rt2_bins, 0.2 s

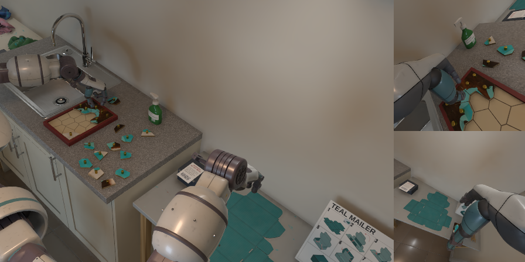R 605 -571 1355, 0 0 -100, 100 0 0, 119, tips 21 -14 152, 30 130 154, 6 130 155. L 777 448 990, -1 -2 -100, -94 34 0, 14, tips 21 -34 153, 23 -82 155, 9 -55 92. Base. Camera -73 -968 2286, 57 49 -66, 71 -70 10

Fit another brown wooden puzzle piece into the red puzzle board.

0 128 128 128 128 128 128 0 128 128 128 128 128 128 128 128 128 144 134 128 128 129 176 224 128 128 128 128 128 128 128 128 128 128 128 128
